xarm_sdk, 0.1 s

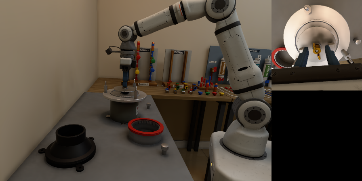R 587 -14 997, 0 0 -100, 28 -96 0, 42. Camera 268 748 1175, 32 -91 -25, -94 -34 6
arm.set_servo_cartesian([587.4, -13.8, 996.7, 179.9, -0.1, 16.2])
arm.set_gripper_position(328)

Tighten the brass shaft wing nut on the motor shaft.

arm.set_servo_cartesian([587.8, -13.9, 997.3, 179.9, -0.1, 16.2])
arm.set_gripper_position(32)
